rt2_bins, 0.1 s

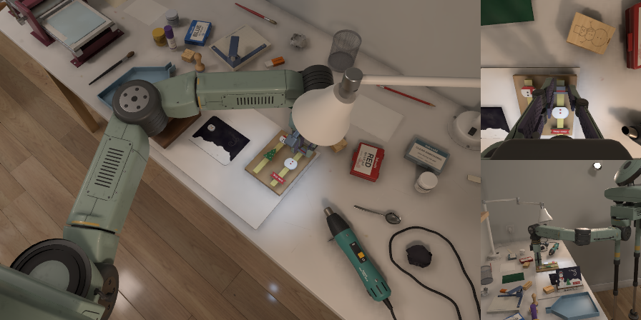R 737 -289 803, 0 0 -100, -36 -93 0, 25. Base. Camera 246 -323 1635, 43 19 -88, 34 -94 -4

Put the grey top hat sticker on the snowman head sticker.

0 128 129 131 128 128 128 223 128 128 128
